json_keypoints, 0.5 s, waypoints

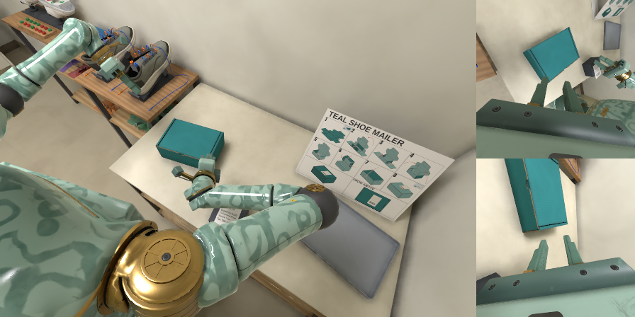R 411 -127 181, 79 26 -56, 57 2 82, 32. L 551 195 303, -6 -58 -81, -65 -59 47, 30. Base. Camera 70 -334 840, 50 15 -85, 30 -95 1
{"right": {"points": [316.2, -158.4, 248.5, 395.7, -127.6, 160.2, 425.6, -126.5, 202.8]}, "left": {"points": [557.6, 264.2, 400.8, 534.3, 179.7, 315.2, 566.9, 209.4, 291.6]}, "base": [0.0, 0.0, 0.000]}

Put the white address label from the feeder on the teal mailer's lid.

{"right": {"points": [148.6, -257.5, 173.2, 250.5, -213.6, 120.5, 263.6, -214.4, 170.9]}, "left": {"points": [571.7, 151.4, 344.0, 538.9, 106.5, 234.8, 586.7, 118.7, 226.9]}}
